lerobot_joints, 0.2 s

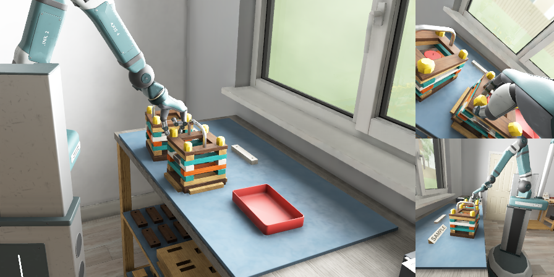R joints 63 12 137 -7 7, 279 -380 179, 7 2 -100, 37 -93 1, 17, tips 15 25 125, 15 69 126, 6 43 74. Torso joints 663. Base. Camera -1079 -396 714, 92 -7 -38, -6 -100 3
{"j1.pos": 62.6, "j2.pos": 12.0, "j3.pos": 137.4, "j4.pos": -7.2, "j5.pos": 7.0, "grip.pos": 17, "thumb_x.pos": 15.2, "thumb_y.pos": 24.6, "thumb_z.pos": 125.0, "index_x.pos": 15.1, "index_y.pos": 69.5, "index_z.pos": 125.5, "middle_x.pos": 6.2, "middle_y.pos": 43.2, "middle_z.pos": 74.1, "t1.pos": 662.7, "forward.pos": 0.0, "left.pos": 0.0, "turn_left.pos": 0.0}

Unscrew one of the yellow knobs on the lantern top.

{"j1.pos": 64.4, "j2.pos": 12.1, "j3.pos": 142.0, "j4.pos": -16.0, "j5.pos": 30.8, "grip.pos": 0, "thumb_x.pos": 15.2, "thumb_y.pos": 31.6, "thumb_z.pos": 125.0, "index_x.pos": 15.1, "index_y.pos": 63.5, "index_z.pos": 125.5, "middle_x.pos": 6.2, "middle_y.pos": 43.2, "middle_z.pos": 74.3, "t1.pos": 662.7, "forward.pos": 0.1, "left.pos": 0.0, "turn_left.pos": 0.0}
